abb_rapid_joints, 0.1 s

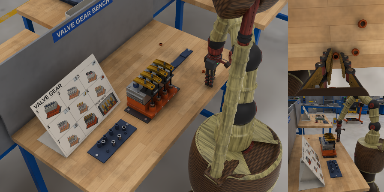R joints 42 15 39 100 0 25 -51, 391 -325 24, 0 0 -100, 15 -99 0, 18. Torso joints 190. Base. Camera -424 941 1451, 50 -47 -72, -70 -71 -2
MoveAbsJ [42.1,15.0,38.6,100.5,0.0,25.5,-50.9], vmax, fine, tool0;
g_MoveTo 17.6;
Set_torso [190.5];
Set_base [0.0,0.0,0.0];

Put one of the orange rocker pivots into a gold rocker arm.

MoveAbsJ [42.1,14.9,38.4,100.5,0.0,25.8,-50.9], vmax, fine, tool0;
g_MoveTo 9.9;
Set_base [0.2,-0.2,0.0];
